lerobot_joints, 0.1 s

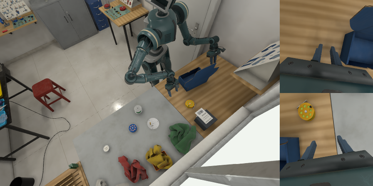R joints 41 74 -67 130 46 -73 72, 373 -306 115, 32 -8 -94, -21 -98 1, 67. L joints 19 12 -12 109 21 -100 -6, 495 176 130, 38 -17 -91, -42 -91 0, 26. Torso joints 470. Base. Camera 601 -867 1116, -40 33 -86, 77 63 -11
{"right_j1.pos": 41.2, "right_j2.pos": 73.8, "right_j3.pos": -66.7, "right_j4.pos": 129.7, "right_j5.pos": 46.0, "right_j6.pos": -73.5, "right_j7.pos": 71.7, "right_grip.pos": 61, "left_j1.pos": 19.4, "left_j2.pos": 11.6, "left_j3.pos": -12.1, "left_j4.pos": 108.6, "left_j5.pos": 20.8, "left_j6.pos": -99.9, "left_j7.pos": -5.7, "left_grip.pos": 23, "t1.pos": 470.5, "forward.pos": 0.0, "left.pos": 0.0, "turn_left.pos": 0.0}

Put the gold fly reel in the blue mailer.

{"right_j1.pos": 42.9, "right_j2.pos": 76.9, "right_j3.pos": -65.2, "right_j4.pos": 121.2, "right_j5.pos": 55.3, "right_j6.pos": -67.3, "right_j7.pos": 56.2, "right_grip.pos": 73, "left_j1.pos": 19.4, "left_j2.pos": 11.6, "left_j3.pos": -12.2, "left_j4.pos": 108.6, "left_j5.pos": 20.6, "left_j6.pos": -99.8, "left_j7.pos": -5.6, "left_grip.pos": 23, "t1.pos": 470.4, "forward.pos": -0.1, "left.pos": 0.0, "turn_left.pos": 0.0}
